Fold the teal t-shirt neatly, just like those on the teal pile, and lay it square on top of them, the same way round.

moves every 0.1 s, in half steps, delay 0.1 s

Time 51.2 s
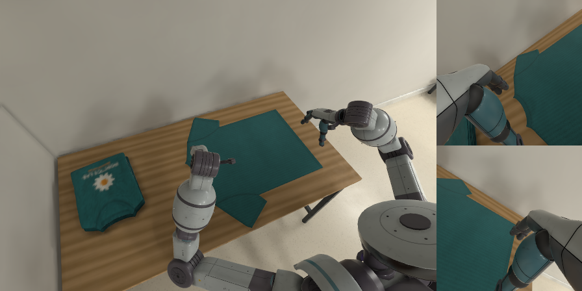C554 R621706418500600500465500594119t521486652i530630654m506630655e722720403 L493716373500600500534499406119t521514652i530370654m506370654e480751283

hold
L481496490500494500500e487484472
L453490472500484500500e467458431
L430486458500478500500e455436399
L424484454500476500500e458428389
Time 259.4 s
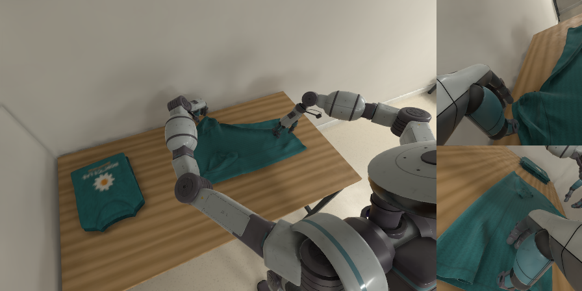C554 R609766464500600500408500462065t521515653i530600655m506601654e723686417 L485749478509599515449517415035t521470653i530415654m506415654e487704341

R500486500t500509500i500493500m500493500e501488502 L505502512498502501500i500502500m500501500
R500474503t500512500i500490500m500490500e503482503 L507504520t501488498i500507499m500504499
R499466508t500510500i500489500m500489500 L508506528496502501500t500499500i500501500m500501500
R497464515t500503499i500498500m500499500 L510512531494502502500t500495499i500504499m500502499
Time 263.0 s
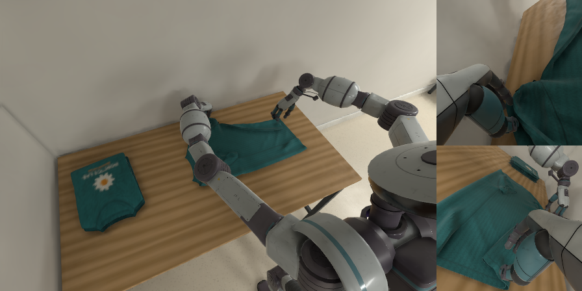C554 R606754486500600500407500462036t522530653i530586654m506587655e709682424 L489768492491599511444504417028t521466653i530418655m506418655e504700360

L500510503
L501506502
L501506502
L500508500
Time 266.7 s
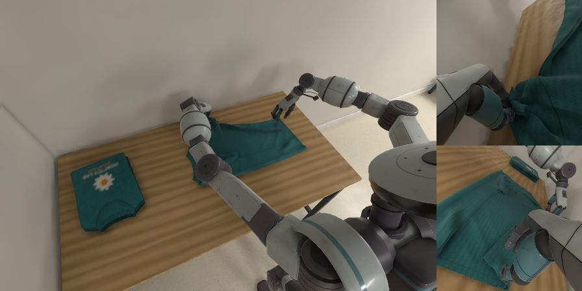C554 R606754486500600500407500462036t522530653i530586654m506587655e709683424 L488770492491599511444504417000t521447651i527429654m505437652e505701360

Lt504474488m501506497
Lt504474488
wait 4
L499502498
L500494497500498500500
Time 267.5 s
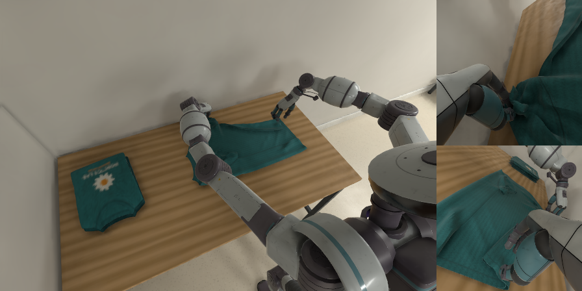C554 R606754486500600500407500462036t522530653i530586654m506587655e708682424 L488770492491599511444504417000t522447651i529429654m506437652e505701360

L500482497501496502500
L499470496503496500500t503477490i499521492m501505498
L498460494503496497500t502483493i500516494m501503499
L499462493503494497500t501490497i500512496m501501500
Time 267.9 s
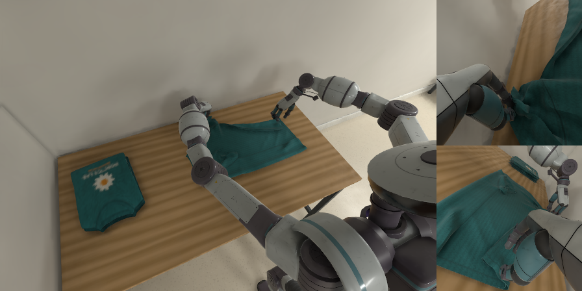C554 R606754486500600500407500462036t522530653i530586654m506587655e709682424 L488766491491599512446505416000t522448651i529429654m506437652e501702357

L498464491502494499500t501491497i500511496
L497466490502494499500
L494464487502494499500
L495468485503496497500
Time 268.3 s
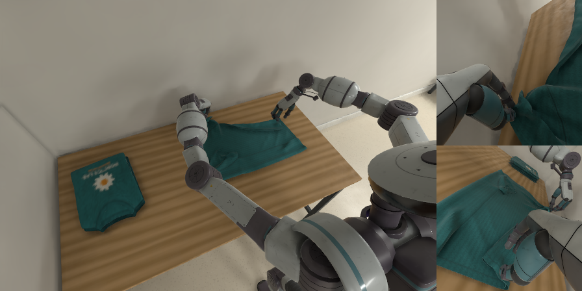C554 R606754486500600500407500462036t522530653i530586654m506587655e709682424 L487758489491599513450507414000t522448651i530429655m506437653e496701352

L497474487502496499500
L498484491
L499490496
L499498498502500499500
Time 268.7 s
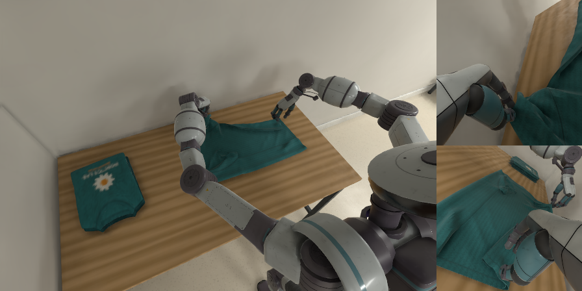C554 R606754486500600500407500462036t522530653i530586654m506587655e709682424 L486753487491599513452508413000t522448651i530429655m506437653e491701348

hold
hold
hold
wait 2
R500510500
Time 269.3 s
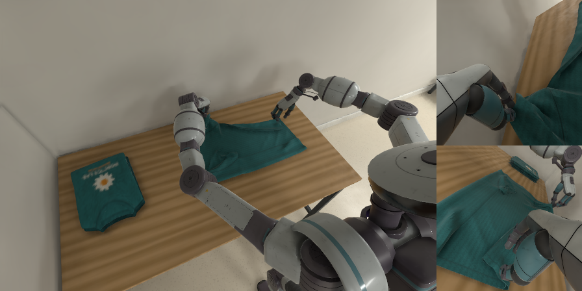C554 R606754486500600500407500462036t522530653i530586654m506587655e709682424 L486753487492599514452508413000t522448651i530429655m506437653e491702347

R500520500
R500532500
R498538501e493510501
R498542501
